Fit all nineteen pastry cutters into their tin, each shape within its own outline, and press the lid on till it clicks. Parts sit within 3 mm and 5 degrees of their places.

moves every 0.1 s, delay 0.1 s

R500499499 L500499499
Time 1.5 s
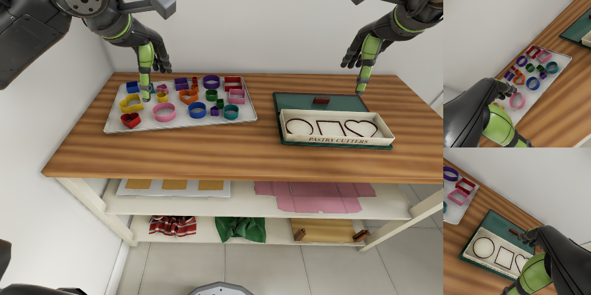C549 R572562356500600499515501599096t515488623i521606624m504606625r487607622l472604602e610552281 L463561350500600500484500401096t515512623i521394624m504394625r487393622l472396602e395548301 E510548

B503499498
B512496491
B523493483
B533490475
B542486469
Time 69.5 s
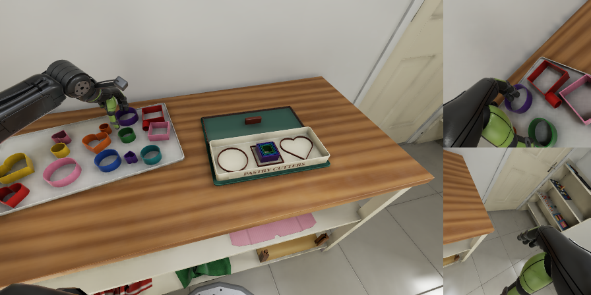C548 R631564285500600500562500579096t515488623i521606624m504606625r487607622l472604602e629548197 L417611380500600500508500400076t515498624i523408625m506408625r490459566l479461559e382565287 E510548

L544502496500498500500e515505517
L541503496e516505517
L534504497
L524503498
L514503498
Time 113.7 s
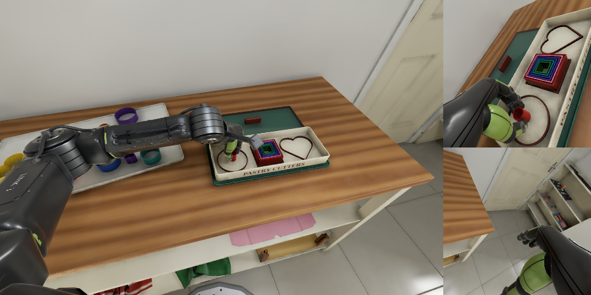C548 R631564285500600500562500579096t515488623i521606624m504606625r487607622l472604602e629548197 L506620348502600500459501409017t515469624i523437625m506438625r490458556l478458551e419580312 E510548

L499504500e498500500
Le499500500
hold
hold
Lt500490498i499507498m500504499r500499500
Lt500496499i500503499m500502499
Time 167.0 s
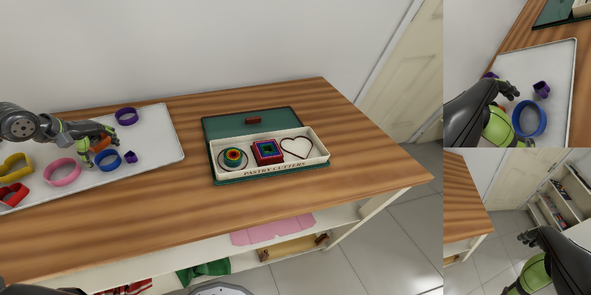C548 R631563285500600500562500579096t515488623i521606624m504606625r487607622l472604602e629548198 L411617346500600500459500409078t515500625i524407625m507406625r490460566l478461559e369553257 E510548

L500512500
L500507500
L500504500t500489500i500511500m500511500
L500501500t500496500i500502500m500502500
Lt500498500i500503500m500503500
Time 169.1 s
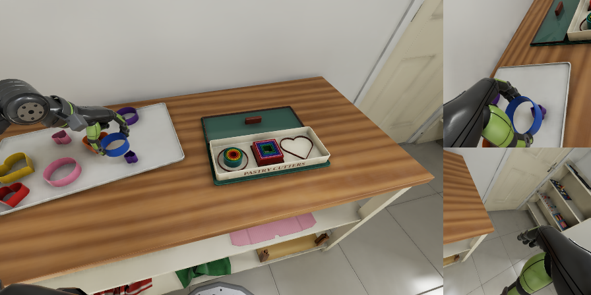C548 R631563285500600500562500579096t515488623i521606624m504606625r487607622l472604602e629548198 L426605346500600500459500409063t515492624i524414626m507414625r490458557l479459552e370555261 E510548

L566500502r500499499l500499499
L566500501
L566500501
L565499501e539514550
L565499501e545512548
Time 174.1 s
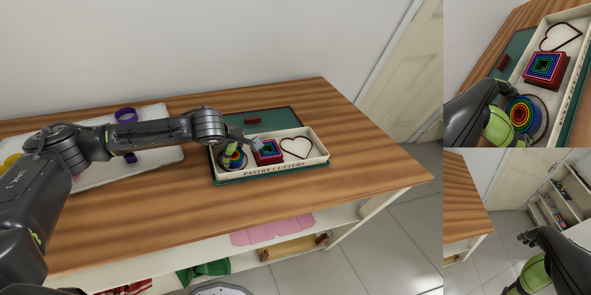C548 R631564285500600500562500579096t515488623i521606624m504606625r487607622l472604602e629548197 L506621348501600500459500409064t516493624i524414626m507414625r490457556l478458551e419579312 E510548

Lt500504500i500496500m500496500
Lt500506500i500493500m500494500r500501502l500501501
Lt500505500i500496500r500503503l501502505
Lt500502500r500502506l500501504
Lr500501504l501502504
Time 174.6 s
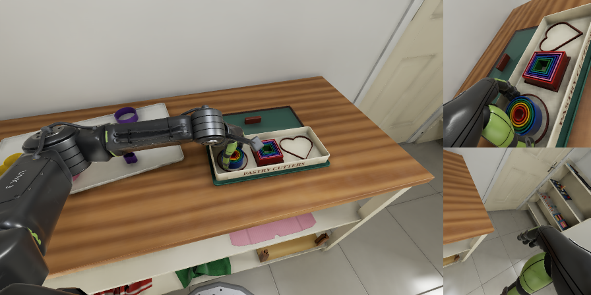C548 R631564285500600500562500579096t515488623i521606624m504606625r487607622l472604602e629548197 L506621348501600500459500409076t515499624i524408626m507408625r490460560l478460554e419579312 E510548

L499497500l501501504
L499492500500500501500r500500502l501501504
L499483499r500500502
L499475499r500500502
L498473500t500505500i499494500m499494500r500500502
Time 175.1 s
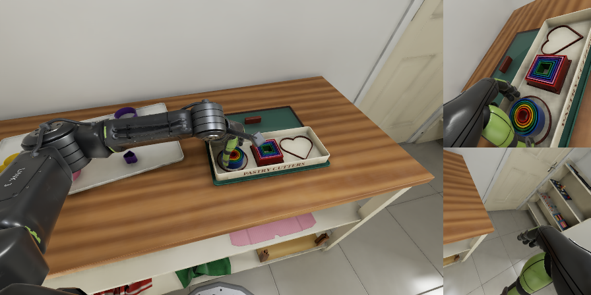C548 R631564285500600500562500579096t515488623i521606624m504606625r487607622l472604602e629548197 L506616348500600500459500409076t515499624i524408626m507408625r490460563l479461559e420577313 E510548

L497477501r500500502
L490484504m500496500
L481493509500499500500e484492496
L469497515500498500500
L457499521500498500500
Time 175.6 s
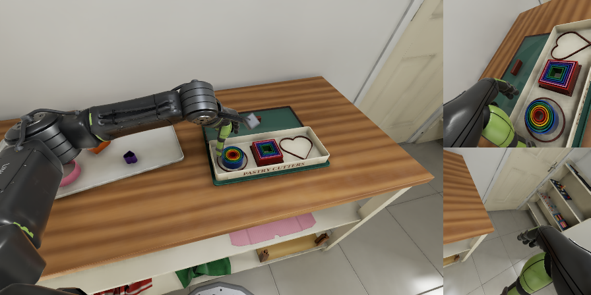C548 R631564285500600500562500579096t515488623i521606624m504606625r487607622l472604602e629548197 L500608351500600500460500408087t515504624i523402626m506402625r490460566l479461559e416572313 E510548

L451500525500498500500
L448500526500497500500
L447499527500497500500
L447500527500497500500
L447500527500497500500e477491484
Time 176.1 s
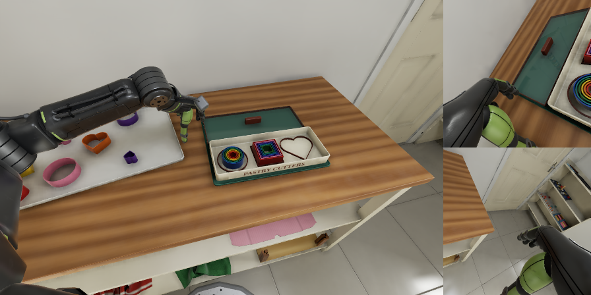C548 R631564285500600500562500579096t515488623i521606624m504606625r487607622l472604602e629548197 L473608365500600500464500407087t515504624i523402626m507402625r490460566l479461559e400570304 E510548

L446500527500497500500
L446499527501497500500
L447499527501497500500
L447499526500497500500
L447499526500497500500
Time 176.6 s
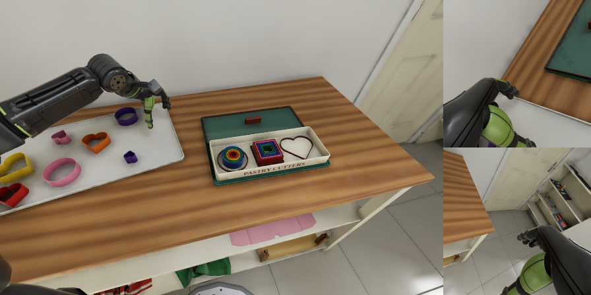C548 R631564285500600500562500579096t515488623i521606624m504606625r487607622l472604602e629548197 L444608380500600500470500405087t515504624i523402626m507402625r490460566l479461559e390567297 E510548

L448500527500498501500
L447500527500497501500
L451499525501497500500
L457499521501498500500
L468501516501498501500
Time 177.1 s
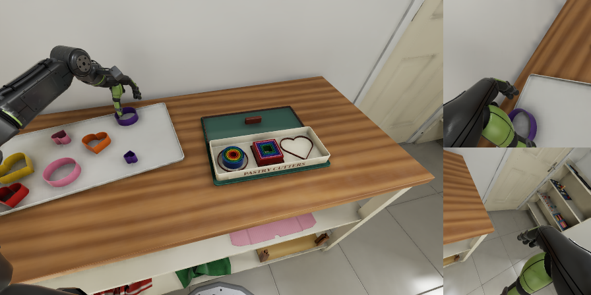C548 R631564285500600500562500579096t515488623i521606624m504606625r487607622l472604602e629548197 L416608394501600499474500403087t515504624i523402626m507402625r490460566l479461559e391566297 E510548

L481503510
L490506505
L496508501
L499508499e499500499
L499506499
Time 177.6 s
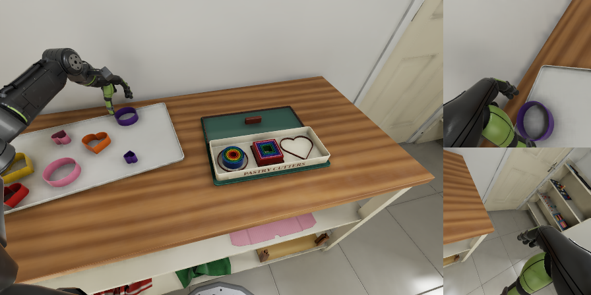C548 R631564285500600500562500579096t515488623i521606624m504606625r487607622l472604602e629548197 L408611398500600500475500403087t515504624i523402626m507402625r490460566l479461559e394567300 E510548

L499503499
hold
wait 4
L501499499
hold
hold
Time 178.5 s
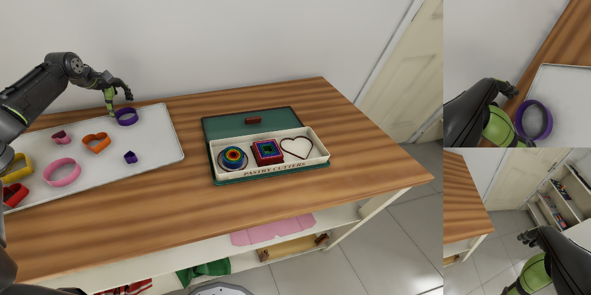C548 R631564285500600500562500579096t515488623i521606624m504606625r487607622l472604602e629548197 L408613398500600500476500403087t515504624i523402626m507402625r490460566l479461559e394567300 E510548

hold
L501501499
L501505498
L501510497
L500513498
L500514499
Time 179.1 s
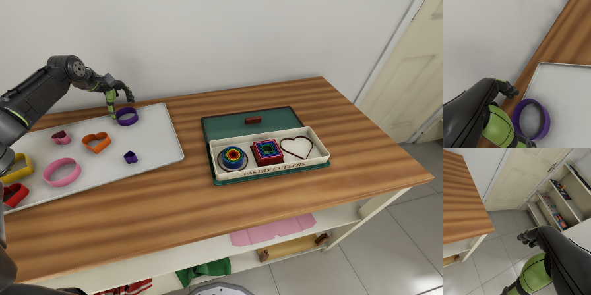C548 R631564285500600500562500579096t515488623i521606624m504606625r487607622l472604602e629548197 L409616397500600500476500403087t515504624i523402626m507402625r490460566l479461559e394568299 E510548

L500513499
L500509499
L500505500t500495500i500505500m500506500
Li500511500m500510500
Lt500495500m500505500
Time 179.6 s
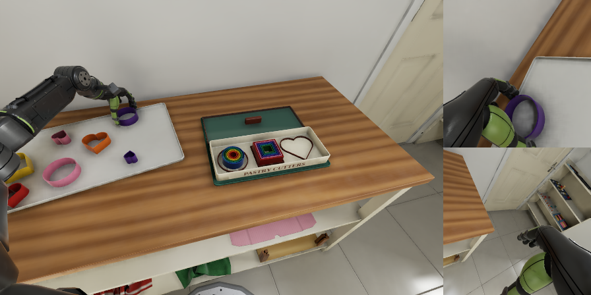C548 R631564285500600500562500579096t515488623i521606624m504606625r487607622l472604602e629548197 L409622397500600500475500403081t515501624i523406626m507406625r490460566l479461559e395571299 E510548

Lt500495500i500504500m500505500
Lt500496501i500499500m500501500
Lt500492501i500502500m500503500r500500499l500499499
Lt500487500i500505500m500505499r500500497l500500497
Lt500487500i500506500m500506499l501500497
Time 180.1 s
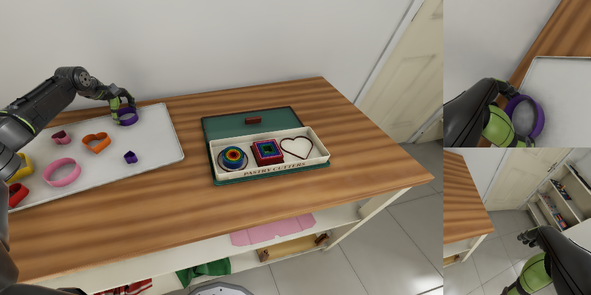C548 R631564285500600500562500579096t515488623i521606624m504606625r487607622l472604602e629548197 L409622397500600500476500403073t515498625i523410626m506410625r490460565l479461559e395571299 E510548

L499498499t500487500i500507500m500507499r500500497l501499497
L499492499m500508499r500500497
L500485499t501487500i499507500l500500498
L500474499r500500497l500500498
L500466499
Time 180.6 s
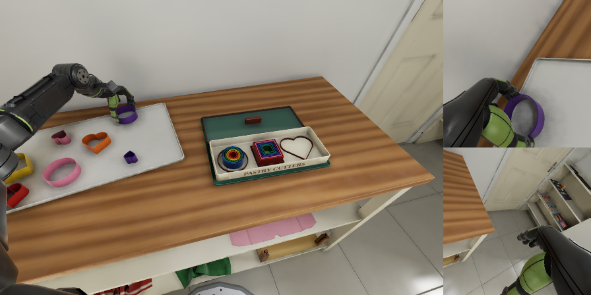C548 R631564285500600500562500579096t515488623i521606624m504606625r487607622l472604602e629548197 L409619397500600500476500403071t515497624i524411625m507411625r490460561l479460555e394570299 E510548

L503468498m500507500r500499497l500499498
L508475496
L519485490500501500500
L531494484500502500500r500499499l500499499e492496494
L544499477499503500500
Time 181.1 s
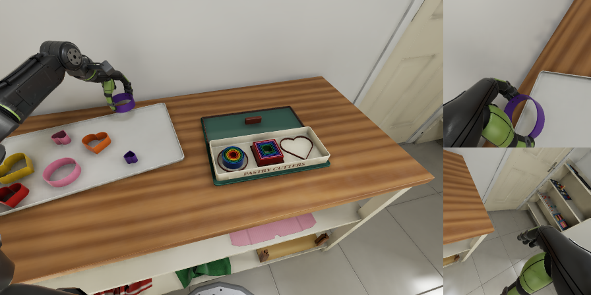C548 R631564285500600500562500579096t515488623i521606624m504606625r487607622l472604602e629548197 L413605395500600500475500403071t515497624i523411625m507411625r490459557l479459552e392565298 E510548

L553499472500503499500
L558499469500503499500r499499499
L558499469499503500500
L558499470499503500500
L558499470500503499500e510500510
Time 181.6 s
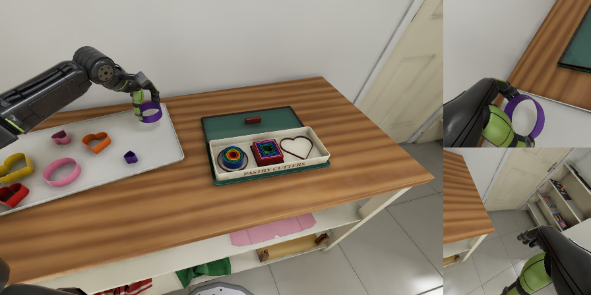C548 R631564285500600500562500579096t515488623i521606624m504606625r487607622l472604602e629548197 L441605381500600500470500405071t515497624i523411625m507411625r490458556l478458551e390566296 E510548

L558499470500503499500
L558499470499503499500
L557499470499503500500
L557499469500504500500
L557499470500504499500
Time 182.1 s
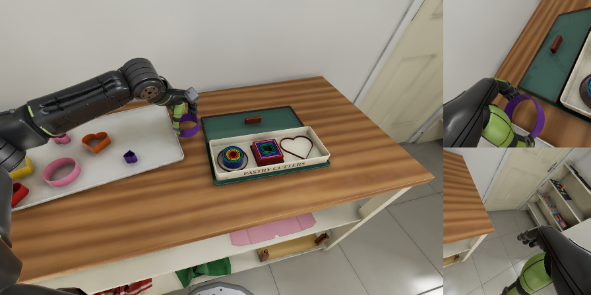C548 R631563285500600500562500579096t515488623i521606624m504606625r487607622l472604602e629548197 L474605365500600500465500406071t515497624i523411625m507411625r490458556l478458551e399567304 E510548

L556500471499503499500e535502520
L549499474499502500500
L540499478500502500500
L527503485
L514506491500501499500
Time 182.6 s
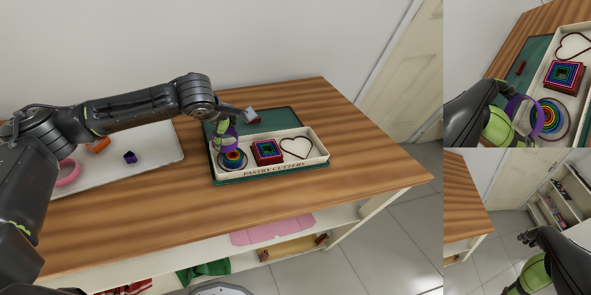C548 R631564285500600500562500579096t515488623i521606624m504606625r487607622l472604602e629548197 L502605351500600500460500408071t515497624i523411625m507411625r490458556l478458551e417569314 E510548

L505509496
L501511498
L499509499
L499506500
L499502500
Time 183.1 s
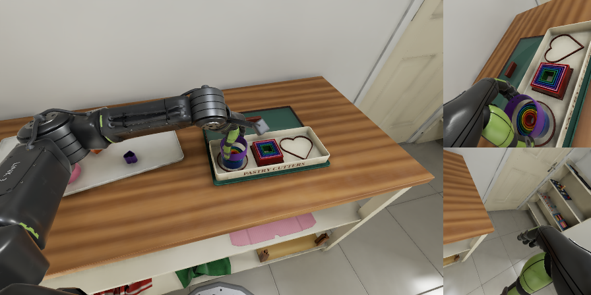C548 R631564285500600500561500579096t515488623i521606624m504606625r487607622l472604602e629548197 L507610348500600500459500409071t515497624i523411625m507411625r490458556l478458551e420573314 E510548

hold
hold
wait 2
L498499500
hold
L498499500
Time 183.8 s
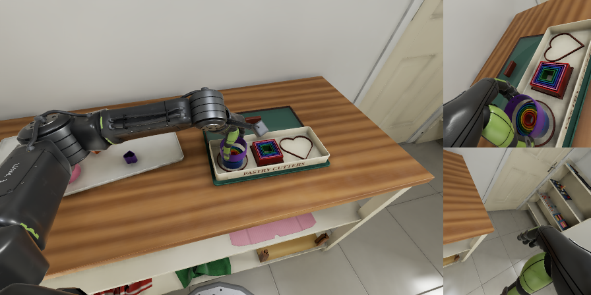C548 R631564285500600500562500579096t515488623i521606624m504606625r487607622l472604602e629548197 L507611349500600500459500409071t515497624i523411625m507411625r490458556l478458551e420573314 E510548

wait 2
L499499499500500501500
L499501499
L500503500501500502500
L499504500
L499504499500500500500
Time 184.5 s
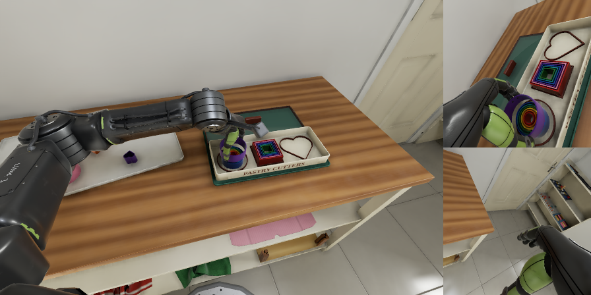C548 R631564285500600500562500579096t515488623i521606624m504606625r487607622l472604602e629548197 L507612349498600500459499409071t515497624i523411625m507411625r490458556l478458551e421573314 E510548

L499505499
L499505499
L499505499
L499504499
L499504500
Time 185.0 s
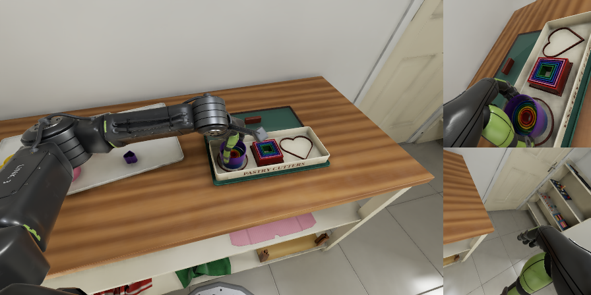C548 R631564285500600500562500579096t515488623i521606624m504606625r487607622l472604602e629548197 L506615349498600500459499409071t515497624i523411625m507411625r490458556l478458551e421575314 E510548

L499504500
L499504499
L499504499
L499504500
L499504500
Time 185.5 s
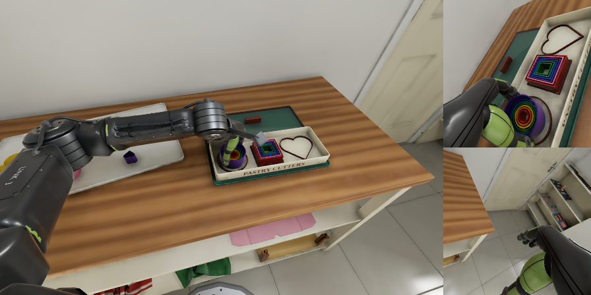C548 R631564285500600500562500579096t515488623i521606624m504606625r487607622l472604602e629548197 L506618349498600500459499409071t515497624i523411625m507411625r490458556l478458551e421576314 E510548

L499504499
L499504499
L499504499
L499504500
L499502500
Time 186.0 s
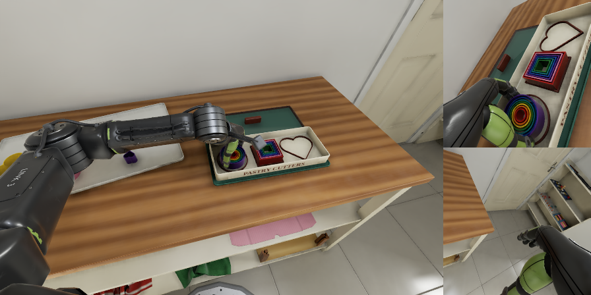C548 R631564285500600500562500579096t515488623i521606624m504606625r487607622l472604602e629548197 L506621349498600500459499409071t515497624i523411625m507411625r490458556l478458551e420578313 E510548

hold
hold
Lt501493501i500503501m500503500
Lt500499500i500501500m500501500
Lt500502500i500498500m500498500
Lt500504500i500496500m500496500
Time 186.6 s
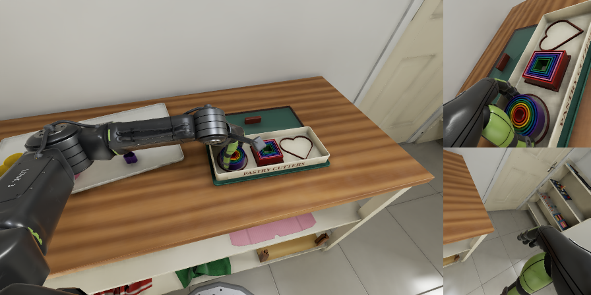C548 R631564285500600500562500579096t515488623i521606624m504606625r487607622l472604602e629548197 L506621349498600500459499409073t516498625i524410626m507411625r490458556l478458551e420578313 E510548

Lt500506500i500492500m500492500r500501502l500501501
Lt500504500i500494500m500494500r501503503l500502504
Lt499501500i500497500r500501506l500501503
Lr500500504l501501506
L499497499i500501500r500501503
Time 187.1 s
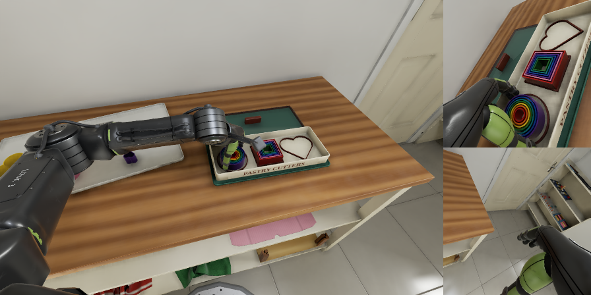C548 R631564285500600500562500579096t515488623i521606624m504606625r487607622l472604602e629548197 L506621349498600500459499409087t515504624i524402626m507403625r490460560l478460554e420578313 E510548

L499492499500500499500t500499500r500500502l501501504e498495501
L499483500500500498500r500500502e498491502
L499475500r500500502e500486504
L498473500t500506500i500494500m500495500r500500502
L496476500
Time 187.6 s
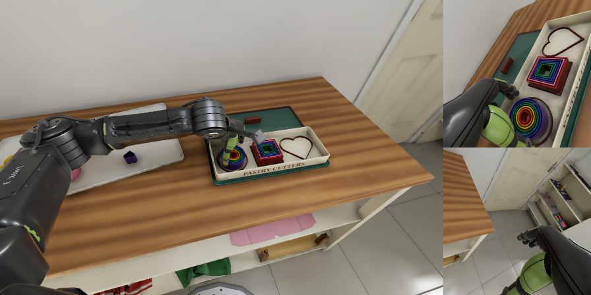C548 R631564285500600500562500579096t515488623i521606624m504606625r487607622l472604602e629548197 L507615349500600500459500409085t515503624i524404626m507403625r490460564l479461559e420574314 E510548

L489484498r500499501
L479493497500501500500
L465498496500502500500
L451499494500502500500
L443499493500502500500
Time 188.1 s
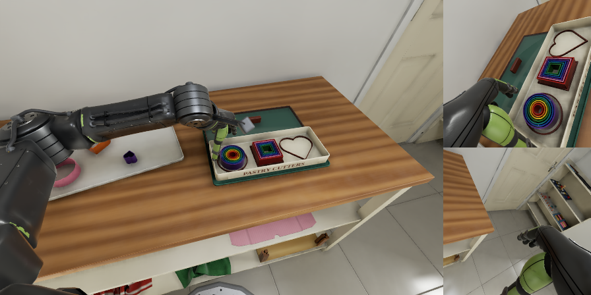C548 R631564285500600500562500579096t515488623i521606624m504606625r487607622l472604602e629548197 L495608347500600500457500410096t515509624i524397625m507398625r490460566l479461560e405571308 E510548

L441499493500502500500
L440499493499503500500e450485459
L440499493499503500500
L439499493500502500500
L439500494500502500500
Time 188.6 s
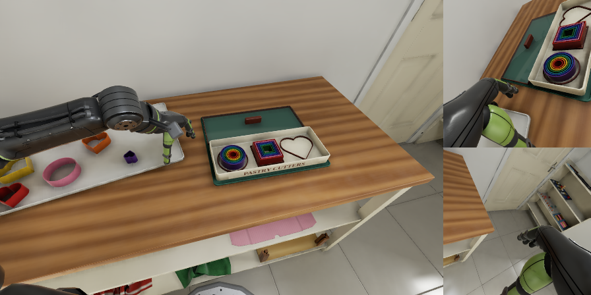C548 R631564285500600500562500579096t515488623i521606624m504606625r487607622l472604602e629548197 L462608343500600500453500412096t515509624i524398625m507398625r490460566l479461560e380564284 E510548

L440500494500502500500
L440499494500502500500
L439499494499503501500
L439500494
L440500494500502500500
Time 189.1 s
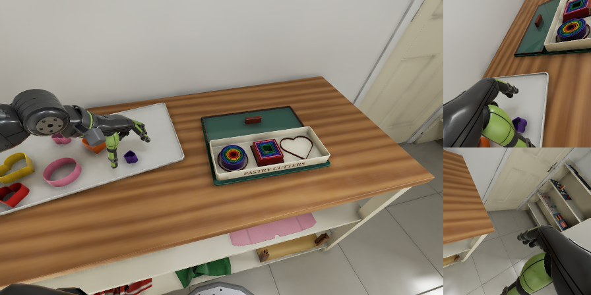C548 R631563285500600500562500579096t515488623i521606624m504606625r487607622l472604602e629548197 L432608340500600500450500414096t515509624i524398625m507398625r490460566l479461560e370555262 E510548

L439500494500503500500
L440500494500503501500
L440500494500503501500e499493479
L444500495e499499484
L452500495500502500500
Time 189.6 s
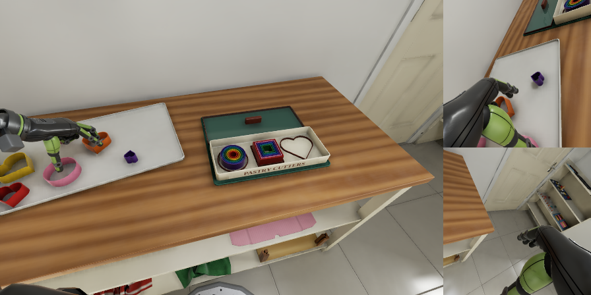C548 R631563285500600500562500579096t515488623i521606624m504606625r487607622l472604602e629548198 L399608336500600500446500416096t515509624i524398625m507398625r490460566l479461560e368548245 E510548

L464501497
L478504498499501501500
L489506499499501501500
L496508500
L500508501
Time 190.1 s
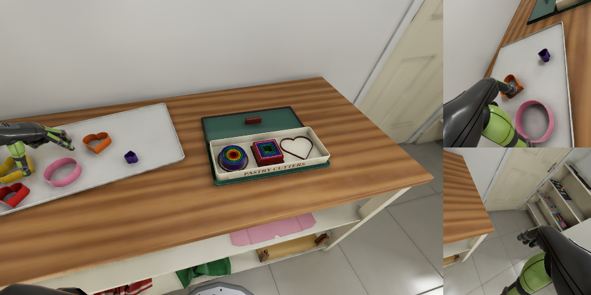C548 R631564285500600500562500579096t515488623i521606624m504606625r487607622l472604602e629548197 L381610334500600500444500417096t515509624i524398625m507398625r490460566l479461560e368549242 E510548

L501506501
L501503500
L501501500
hold
hold
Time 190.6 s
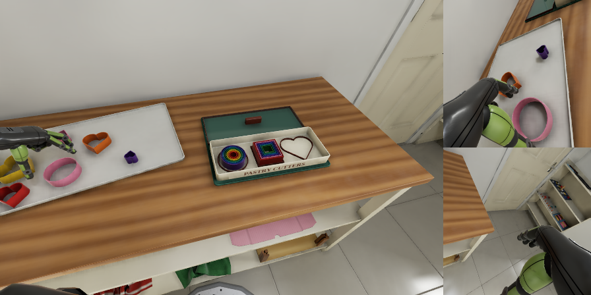C548 R631564285500600500562500579096t515488623i521606624m504606625r487607622l472604602e629548197 L381613334500600500444500417096t515509624i524398625m507398625r490460566l479461560e368549243 E510548

hold
hold
L501500501
L502500502
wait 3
L500502501
L500506502
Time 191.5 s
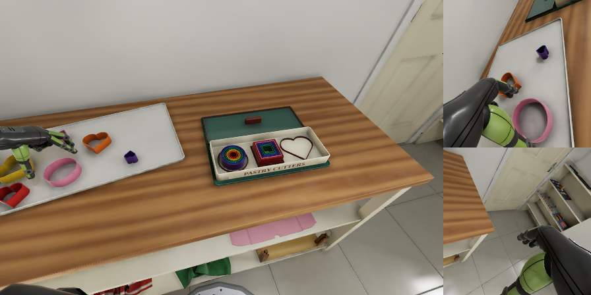C548 R631564285500600500562500579096t515488623i521606624m504606625r487607622l472604602e629548197 L382613334500600500444500417096t515509624i524398625m507398625r490460566l479461560e368549243 E510548

L501511502
L501515501
L500516501
L500515501
L500510500
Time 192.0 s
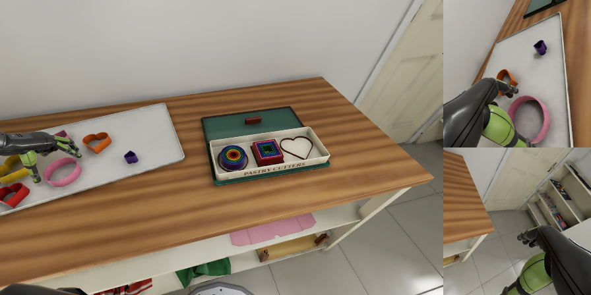C548 R631564285500600500562500579096t515488623i521606624m504606625r487607622l472604602e629548197 L382619335500600500444500417096t515509624i524398625m507398625r490460566l479461560e368550245 E510548

L500505500t500494500i500504500m500506500
Li500510500m500510500
Lt500495500i500509500m500505500
Lt500495500i500503499m500504500
Lt500495501i500498500m500501500
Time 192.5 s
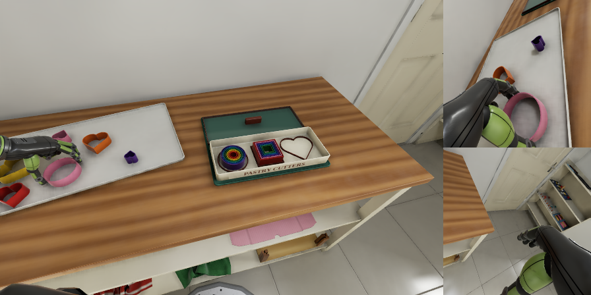C548 R631564285500600500562500579096t515488623i521606624m504606625r487607622l472604602e629548197 L382622335500600500444500417084t515504624i524406626m507406625r490460566l479461560e368550246 E510548

Lt500490502i500501501m500504500r500500498l500500498
Lt500486502i500506502m500506500r500500497
Li499507501m500507500r500500497l501500497
Lm500508500r500500497
L501494501r500500497l501499497
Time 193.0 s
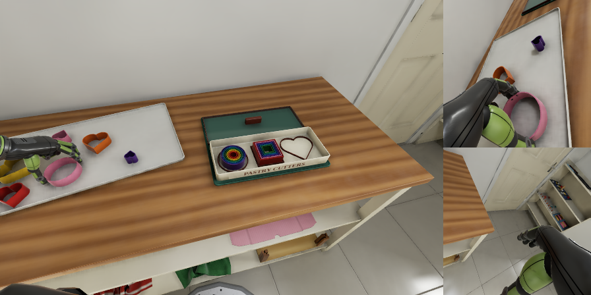C548 R631564285500600500562500579096t515488623i521606624m504606625r487607622l472604602e629548197 L382622335500600500444500417081t515501625i524405626m507405625r490460563l479461557e368550246 E510548

L501485501r500500497
L500474500r500500497l500500498
L501466500r500499497l500500498
L504468501
L509475502
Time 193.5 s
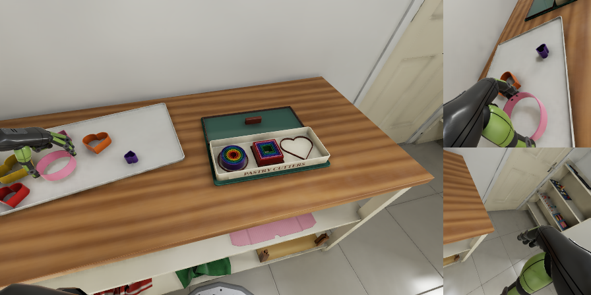C548 R631564285500600500562500579096t515488623i521606624m504606625r487607622l472604602e629548197 L382612335500600500444500417081t515501625i523405626m506406625r490460559l479460554e368549243 E510548

L522486503r499499498l500499499
L536495504
L551499506
L561500507r500498499l500499499
L565500507
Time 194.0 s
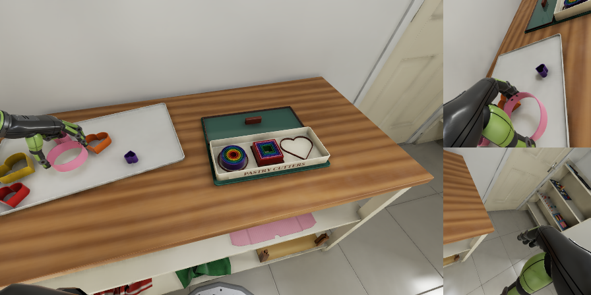C548 R631564285500600500562500579096t515488623i521606624m504606625r487607622l472604602e629548197 L401605337499600500444499417081t515501625i523405626m506406625r490458556l478459552e368549248 E510548

L566500507501500499500
L566500507
L566499507500500499500
L566499507
L565499507e522520552
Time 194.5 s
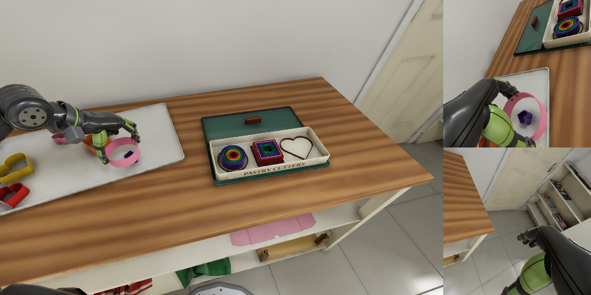C548 R631564285500600500562500579096t515488623i521606624m504606625r487607622l472604602e629548197 L433606340500600500443500418081t515501625i523405626m506406625r490457556l478458551e370556263 E510548

L565500507e528515554
L566500507e534516554
L566499507e541516553
L565499507e546514549
L565499506e551511545
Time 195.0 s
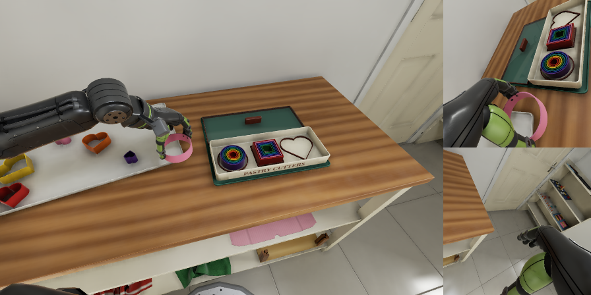C548 R631564285500600500562500579096t515488623i521606624m504606625r487607622l472604602e629548197 L470605345500600500444500417081t515501625i523405626m506406625r490457556l478458551e387565293 E510548

L564500506e553509539
L557500505e550505531
L546500504
L530502502
L516505501
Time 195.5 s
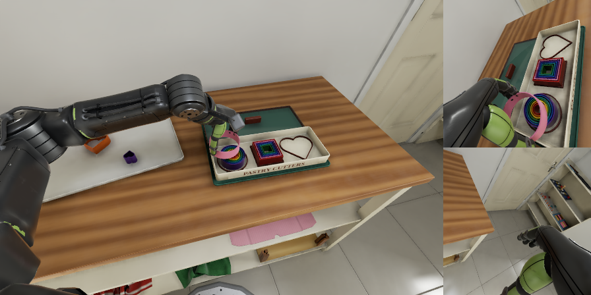C548 R631564285500600500562500579096t515488623i521606624m504606625r487607622l472604602e629548197 L502605348499600500444499417081t515501625i523405626m506406625r490457556l478458551e413569312 E510548

L506510500
L501511499
L499509499
L499506499
hold
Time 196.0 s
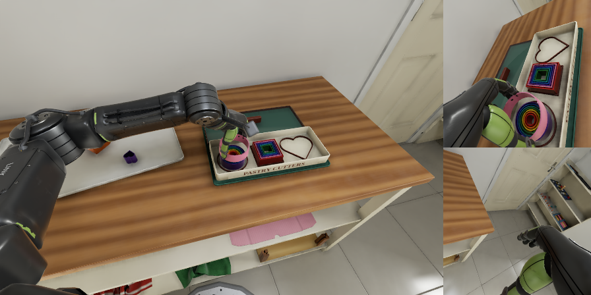C548 R631564285500600500561500579096t515488623i521606624m504606625r487607622l472604602e629548197 L507610349500600500444500417081t515501625i523405626m506406625r490457556l478458551e418572314 E510548

hold
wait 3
L498499499
hold
L498499499
hold
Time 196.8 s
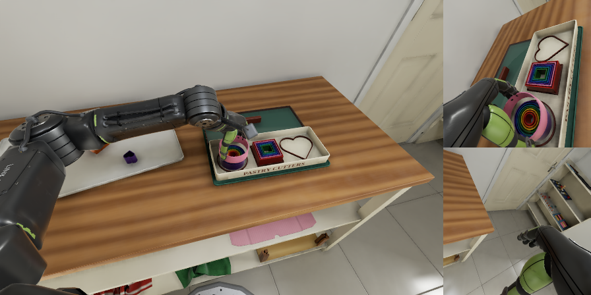C548 R631564285500600500562500579096t515488623i521606624m504606625r487607622l472604602e629548197 L507611349500600500444500417081t515501625i523405626m506406625r490457556l478458551e417573313 E510548

hold
hold
L498501500
L498503500499500500500
L498504500
L499504499
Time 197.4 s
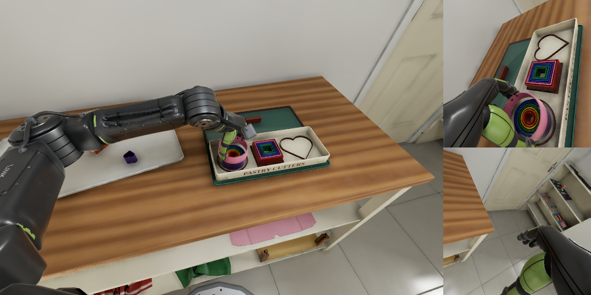C548 R631564285500600500562500579096t515488623i521606624m504606625r487607622l472604602e629548197 L506612349500600499444499417081t515501625i523405626m506406625r490457556l478458551e417573313 E510548

L499504499
L499504499
L499504500
L499504500
L499504500
